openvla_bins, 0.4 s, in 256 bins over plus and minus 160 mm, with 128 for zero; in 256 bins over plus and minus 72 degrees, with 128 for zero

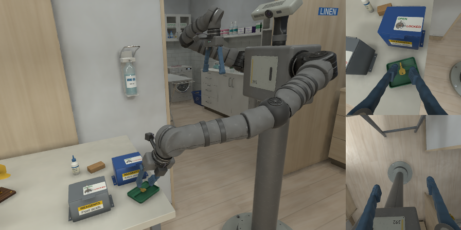R 204 -223 1077, 5 95 30, -44 -25 86, 124. L -102 248 798, -39 69 61, 86 5 50, 31. Camera 521, -5 -95 -30

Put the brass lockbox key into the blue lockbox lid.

128 128 128 128 128 128 255 128 132 127 156 106 123 63
